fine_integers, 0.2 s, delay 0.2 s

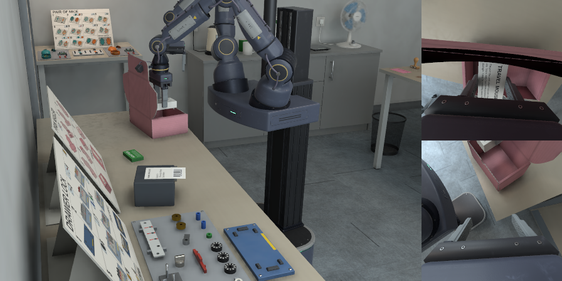R 277 -293 181, 23 40 -89, 87 -50 0, 90. L 453 -38 116, 0 0 -100, 0 -100 0, 56. Base. Camera 1227 1650 659, -48 -80 -35, -86 51 1
27742,-29316,18065,-24632,-14187,-5955,9022,45310,-3753,11553,-31414,78,-16,5649,0,0,0

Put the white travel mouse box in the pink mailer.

27762,-29314,18061,-24643,-14197,-5945,9022,45132,-3508,10187,-31413,73,-14,4505,0,6,1
